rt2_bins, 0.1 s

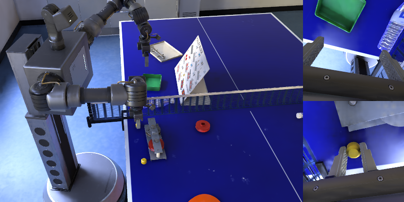R 404 26 22, 0 0 -100, 27 -96 0, 26. L 402 378 236, -1 0 -100, 27 -96 0, 110. Camera 642 -1153 1160, -10 77 -63, 99 12 -1

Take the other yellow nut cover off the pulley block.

0 128 128 127 129 128 128 213 128 128 128 128 128 128 0
